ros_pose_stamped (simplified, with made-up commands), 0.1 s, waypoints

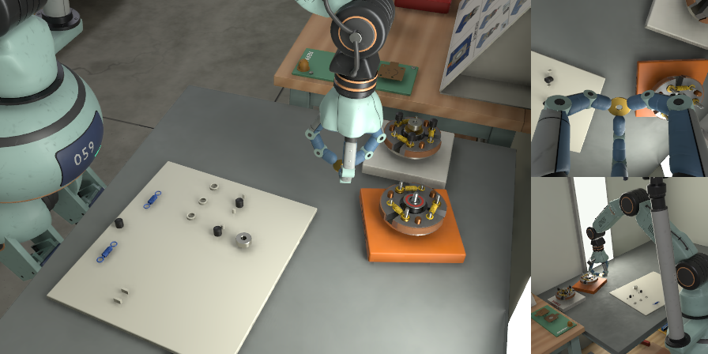R 556 -6 107, -2 -1 -100, 97 -25 -1, 26, tips 0 -21 132, 18 10 132, -18 10 132. Base. Camera 666 -708 717, -24 70 -67, 95 32 0
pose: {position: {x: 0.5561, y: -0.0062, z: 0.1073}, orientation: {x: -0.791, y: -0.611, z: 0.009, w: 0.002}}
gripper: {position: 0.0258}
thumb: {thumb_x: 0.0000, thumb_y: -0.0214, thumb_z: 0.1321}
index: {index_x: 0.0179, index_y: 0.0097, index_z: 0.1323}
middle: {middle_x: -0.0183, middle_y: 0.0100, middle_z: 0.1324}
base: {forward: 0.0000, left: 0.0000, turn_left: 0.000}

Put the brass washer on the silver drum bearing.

pose: {position: {x: 0.6382, y: 0.0006, z: 0.0973}, orientation: {x: -0.790, y: -0.614, z: 0.005, w: -0.001}}
gripper: {position: 0.0106}
thumb: {thumb_x: 0.0000, thumb_y: -0.0197, thumb_z: 0.1311}
index: {index_x: 0.0140, index_y: 0.0082, index_z: 0.1301}
middle: {middle_x: -0.0144, middle_y: 0.0085, middle_z: 0.1302}
base: {forward: -0.0007, left: 0.0000, turn_left: 0.000}
